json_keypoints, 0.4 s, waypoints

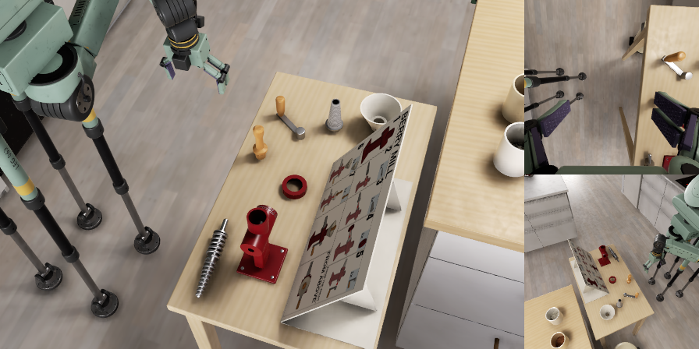R 482 170 170, 0 12 -99, 99 11 1, 120. Base. Camera 1071 -635 1178, -28 50 -82, 91 41 -5
{"arm": {"points": [483.0, 155.7, 289.1, 413.0, 161.8, 169.3, 552.0, 177.7, 170.5]}, "base": [0.0, 0.0, 0.000]}

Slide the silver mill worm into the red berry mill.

{"arm": {"points": [483.0, 155.6, 289.0, 412.9, 161.8, 169.3, 552.0, 177.7, 170.5]}, "base": [38.6, -37.4, -0.171]}
